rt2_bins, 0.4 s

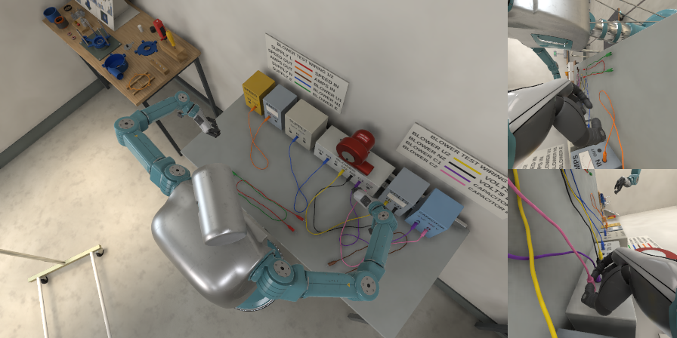R 593 -258 49, 59 16 -79, -5 99 16, 3, tips 18 34 107, 19 58 109, 6 46 62. L 381 432 138, 58 -28 -77, 43 90 0, 13, tips 17 -27 107, 17 -67 108, 7 -44 74. Base. Camera 26 -318 1358, 23 35 -91, 69 -72 -11

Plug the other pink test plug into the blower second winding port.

0 136 128 129 128 125 130 255 128 128 128 128 128 128 128 128 128 128 128 128 128 128 128 220 128 128 128 128 128 128 128 128 128 128 128 128
